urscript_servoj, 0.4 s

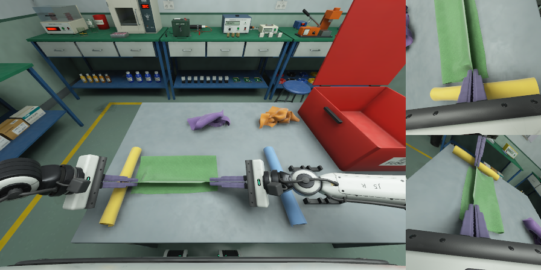R joints 69 64 -112 126 -53 4 -100, 344 -40 837, 21 87 -45, 91 0 41, 2. L joints 106 93 -131 138 -107 43 -49, 342 246 834, 32 -41 -85, -93 0 -36, 2. Torso joints 332. Base. Head 0 48. Camera 149 0 1299, 67 0 -74, 0 -100 0
servoj([1.2113, 1.1100, -1.9571, 2.1931, -0.9290, 0.0777, -1.7463]) # right
rq_move(251) # right
servoj([1.8559, 1.6259, -2.2928, 2.4046, -1.8610, 0.7447, -0.8498]) # left
rq_move(251) # left
set_torso([0.332])
set_base([0.000, 0.000, 0.0000])
set_head([-0.0017, 0.8393])

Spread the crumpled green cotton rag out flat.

servoj([1.1386, 1.1174, -1.9233, 2.1921, -0.9427, 0.0617, -1.7890]) # right
rq_move(255) # right
servoj([1.7058, 1.6383, -2.2034, 2.4187, -1.9271, 0.7016, -0.8307]) # left
rq_move(255) # left
